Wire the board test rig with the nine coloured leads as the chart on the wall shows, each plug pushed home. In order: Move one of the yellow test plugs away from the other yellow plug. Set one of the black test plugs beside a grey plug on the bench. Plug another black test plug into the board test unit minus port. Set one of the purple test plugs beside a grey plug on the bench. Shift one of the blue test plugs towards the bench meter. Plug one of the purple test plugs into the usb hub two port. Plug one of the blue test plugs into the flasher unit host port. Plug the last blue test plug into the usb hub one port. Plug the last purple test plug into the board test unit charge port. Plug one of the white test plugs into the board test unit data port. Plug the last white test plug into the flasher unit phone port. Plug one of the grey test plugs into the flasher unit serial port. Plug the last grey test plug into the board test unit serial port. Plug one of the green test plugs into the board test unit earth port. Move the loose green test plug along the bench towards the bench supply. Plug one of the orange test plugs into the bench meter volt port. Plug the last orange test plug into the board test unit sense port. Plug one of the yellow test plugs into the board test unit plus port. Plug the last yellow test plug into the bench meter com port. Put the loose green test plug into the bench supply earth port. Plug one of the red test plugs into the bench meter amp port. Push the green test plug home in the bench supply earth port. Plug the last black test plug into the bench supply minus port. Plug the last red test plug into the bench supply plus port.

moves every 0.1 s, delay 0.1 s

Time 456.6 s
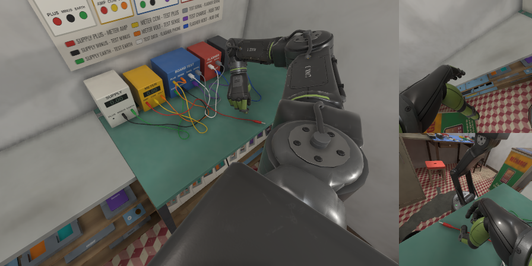C552 R548627381540591487465502406009t517530607i518565608m506543574r490540566l479539560e562556349 L389578216500600500578500437096t515512623i521394624m504394625r487393622l472396602e414552128 E450551

R516517501498511499500
R505514500
R500507500
hold
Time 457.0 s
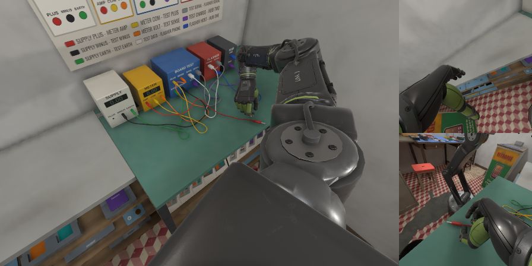C552 R553634381538590479453499412009t517530607i518565608m506543574r490540566l479539560e558560350 L389578216500600500578500437096t515512623i521394624m504394625r487393622l472396602e414552128 E450551

R500499499
hold
hold
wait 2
R499498498
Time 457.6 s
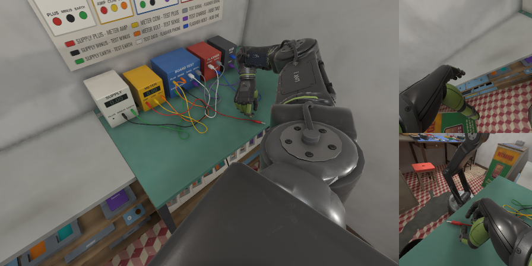C552 R553634381539590479453500412009t517530607i518565608m506543574r490540566l479539560e558561350 L389578216500600500578500437096t515512623i521394624m504394625r487393622l472396602e414552128 E450551

hold
hold
hold
R503505496500495500500
R507512493500490500500e501498500
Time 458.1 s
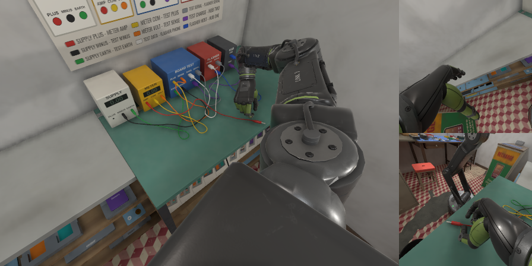C552 R553634381539590480453500412009t517530607i518565608m506543574r490540566l479539560e559560350 L389578216500600500578500437096t515512623i521394624m504394625r487393622l472396602e414552128 E450551

R509515492500490500500
R507515493500492500500
R505512495500495500500
R503509497500497500500
